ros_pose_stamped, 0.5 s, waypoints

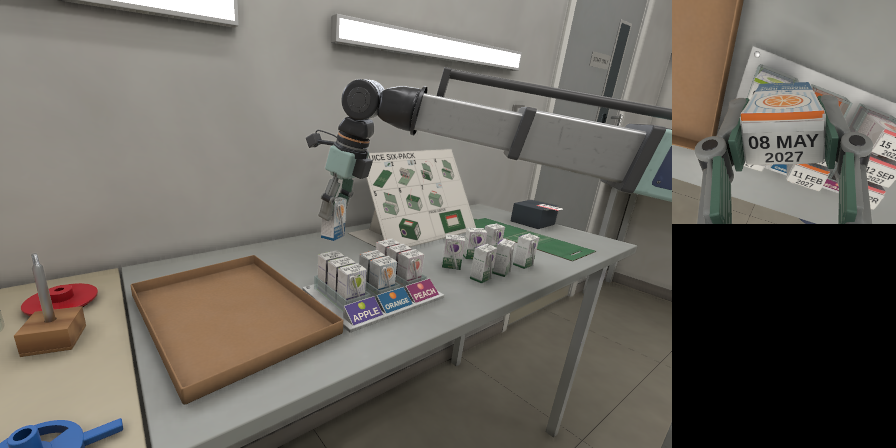R 522 -629 186, 11 -23 -97, -91 -41 0, 46. Base. Camera 906 -25 386, -52 -80 -31, -84 53 3
pose: {position: {x: 0.5217, y: -0.6293, z: 0.1857}, orientation: {x: 0.833, y: -0.537, z: 0.111, w: 0.069}}
gripper: {position: 0.0456}
base: {forward: 0.0000, left: 0.0000, turn_left: 0.000}

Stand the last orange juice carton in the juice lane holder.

pose: {position: {x: 0.4544, y: -0.6152, z: 0.1701}, orientation: {x: 0.710, y: -0.692, z: 0.092, w: 0.091}}
gripper: {position: 0.0430}
